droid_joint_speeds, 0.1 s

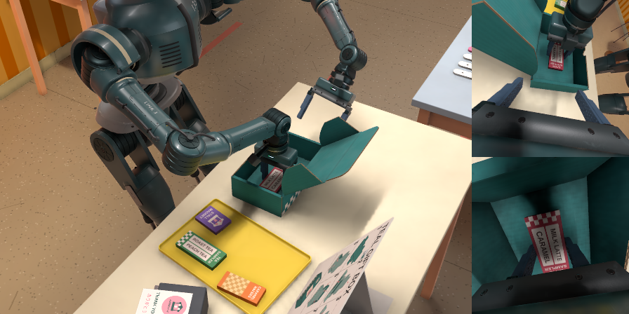R joints 72 16 -99 90 -108 76 -13, 418 -16 16, 0 0 -100, -100 0 0, 55. L joints 83 51 -102 90 130 -58 -72, 459 150 119, -15 -66 -73, -99 9 11, 104. Torso joints 381. Base. Camera 989 -1040 1179, -42 61 -68, 84 54 -3

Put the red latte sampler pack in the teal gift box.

[0.00, 0.01, 0.00, 0.02, 0.00, 0.00, 0.01, 0.35, 0.01, 0.01, 0.00, 0.02, -0.01, 0.01, 0.01, 0.06, 0.000, 0.000, 0.000, 0.00]
